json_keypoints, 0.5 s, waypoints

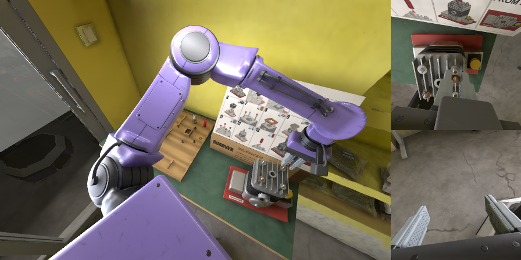R -101 -287 486, -82 0 -57, 0 100 0, 94. L 481 12 1053, 1 0 -100, 28 -96 0, 15. Base. Head 48 50. Camera 102 57 1489, 43 47 -77, 74 -68 0
{"right": {"points": [-2.0, -287.0, 554.7, -100.5, -344.0, 486.2, -100.5, -230.0, 486.3]}, "left": {"points": [479.7, 11.6, 1172.5, 485.5, -4.7, 1052.5, 475.5, 28.9, 1052.5]}, "base": [0.0, 0.0, 0.000], "head": [0.829, 0.872]}

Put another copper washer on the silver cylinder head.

{"right": {"points": [-1.9, -287.1, 554.6, -100.4, -344.1, 486.1, -100.5, -230.1, 486.3]}, "left": {"points": [480.1, 11.6, 1142.8, 485.4, -3.2, 1022.8, 476.3, 27.7, 1022.9]}, "base": [0.0, -0.1, -0.001], "head": [0.817, 0.867]}
